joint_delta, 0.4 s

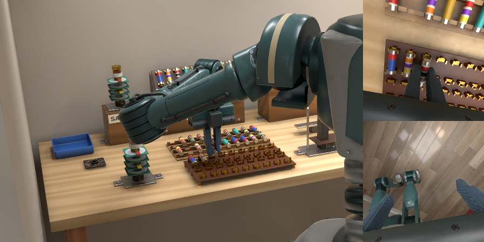R joints -6 118 27 128 124 -87 46, 306 -294 289, 0 0 -100, 0 -100 0, 110. L joints -43 58 43 116 68 -96 -132, 259 498 47, 0 -1 -100, 71 -71 1, 11. Torso joints 377. Base. Camera -1017 -179 648, 81 48 -34, 49 -87 -7

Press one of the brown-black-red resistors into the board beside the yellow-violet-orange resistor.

R497504502499501502500500 L503496465484483533495489
